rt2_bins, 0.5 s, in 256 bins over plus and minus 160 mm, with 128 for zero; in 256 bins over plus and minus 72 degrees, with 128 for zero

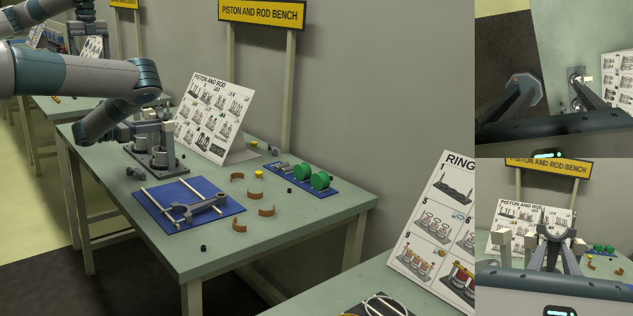R 648 112 167, 100 3 -6, 3 -100 0, 35. L 501 380 329, 0 0 -100, 100 3 0, 100. Base. Camera 132 -1170 604, 50 78 -38, 84 -54 1

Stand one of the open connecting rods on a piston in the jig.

0 126 127 122 128 125 128 255 128 128 128 128 128 128 56 128 128 128
